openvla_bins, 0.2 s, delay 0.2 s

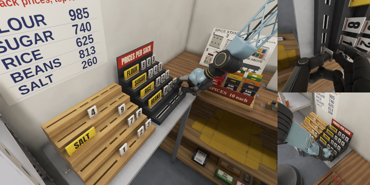R 263 -16 846, -39 40 83, -68 -74 4, 0, tips 0 6 166, 30 51 178, 0 29 180, -30 -25 119. Camera 1364, 1 -80 -61

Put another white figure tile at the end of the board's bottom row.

128 130 131 125 127 129 0 128 128 128 128 128 128 128 128 128 128 128 128
